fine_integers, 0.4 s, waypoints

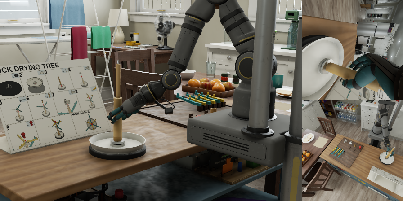R 391 275 111, 75 4 -66, -5 100 0, 38, tips 13 14 105, 18 64 105, 3 65 105. Base. Camera -724 1235 495, 69 -69 -21, -70 -71 2
39123,27477,11075,-607,22954,219,3799,1297,1386,10453,1795,6429,10507,303,6460,10545,0,0,0

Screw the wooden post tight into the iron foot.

39384,27313,11069,-6701,22182,3068,3792,1308,1389,10454,1798,6417,10506,305,6460,10541,-1,9,0
